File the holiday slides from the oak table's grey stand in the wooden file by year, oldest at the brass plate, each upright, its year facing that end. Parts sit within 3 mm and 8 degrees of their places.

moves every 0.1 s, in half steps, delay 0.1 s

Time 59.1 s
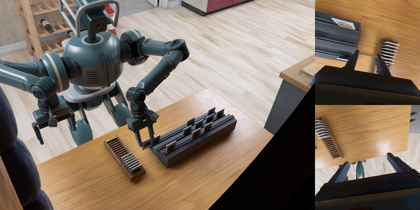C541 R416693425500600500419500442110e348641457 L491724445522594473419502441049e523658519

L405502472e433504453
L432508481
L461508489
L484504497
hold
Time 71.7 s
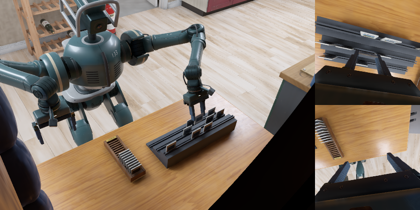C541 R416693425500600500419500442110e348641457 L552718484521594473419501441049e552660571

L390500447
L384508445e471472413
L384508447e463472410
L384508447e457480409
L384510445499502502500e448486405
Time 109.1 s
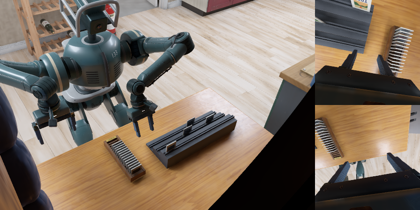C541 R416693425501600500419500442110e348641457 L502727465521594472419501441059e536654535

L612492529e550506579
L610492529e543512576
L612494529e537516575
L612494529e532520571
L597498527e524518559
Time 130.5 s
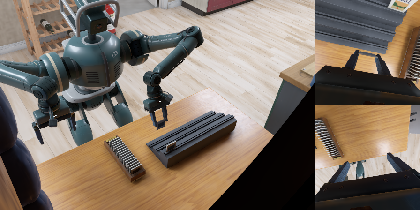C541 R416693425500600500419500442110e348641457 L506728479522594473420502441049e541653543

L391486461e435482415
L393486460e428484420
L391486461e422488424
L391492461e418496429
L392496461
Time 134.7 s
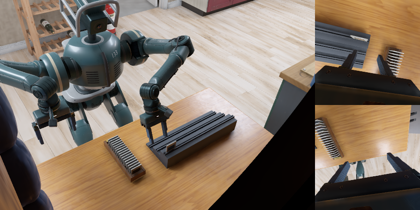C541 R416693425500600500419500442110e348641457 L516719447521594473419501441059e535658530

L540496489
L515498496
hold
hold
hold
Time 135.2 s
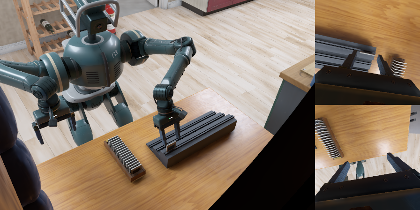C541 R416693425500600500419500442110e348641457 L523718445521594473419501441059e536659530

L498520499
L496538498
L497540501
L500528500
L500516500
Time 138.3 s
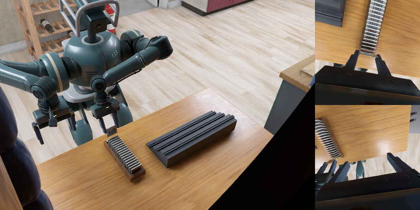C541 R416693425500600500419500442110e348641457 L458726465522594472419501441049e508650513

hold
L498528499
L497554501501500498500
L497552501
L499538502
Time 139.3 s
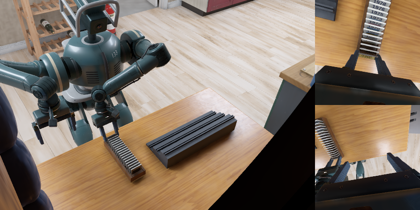C541 R416693425500600500419500442110e348641457 L457739464523593473419502441049e506657509

hold
L499502502500500500531
hold
hold
hold
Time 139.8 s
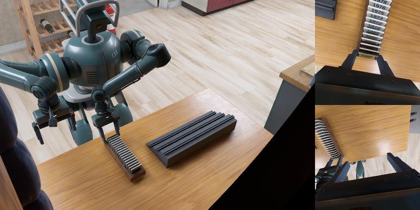C541 R416693425500600500419500442110e348641457 L457740465523593472419502441069e506657509

hold
hold
L501496498
L501472498
L499444502
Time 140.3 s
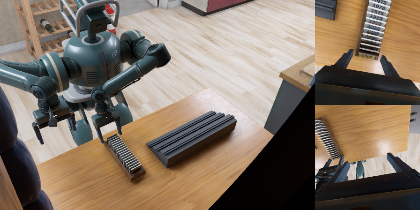C541 R416693425500600500419500442110e348641457 L457737464523593472419502441080e506656510

L494422508
L488412517
L482414525e495452526
L478426530
L482446525
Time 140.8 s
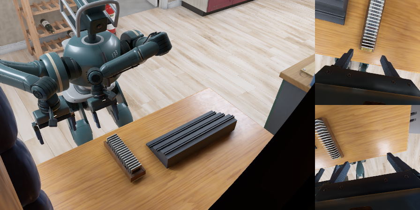C541 R416693425500600500419500442110e348641457 L453715470522593472419502441080e506644516

L488468517
L494484508
hold
hold
hold
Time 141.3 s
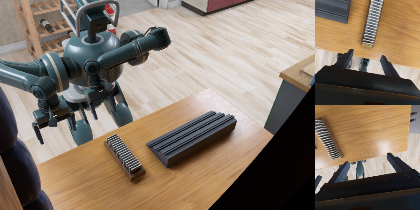C541 R416693425500600500419500442110e348641457 L452710472522593472419502441080e506642518

hold
hold
hold
hold
hold
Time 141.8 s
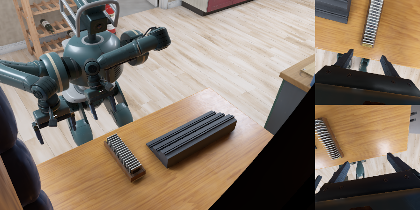C541 R416693425500600500419500442110e348641457 L452710472522593472419502441080e506642518

done
